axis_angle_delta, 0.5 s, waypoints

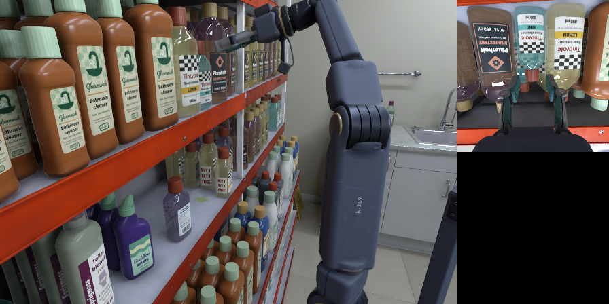R 494 28 479, 70 64 -32, -68 74 0, 49. Camera -148 348 474, 84 -42 -34, -45 -89 -1

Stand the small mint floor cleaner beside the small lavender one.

position: 0.5 -0.1 1.1; rotation: 0.60 -0.77 0.21 0.7
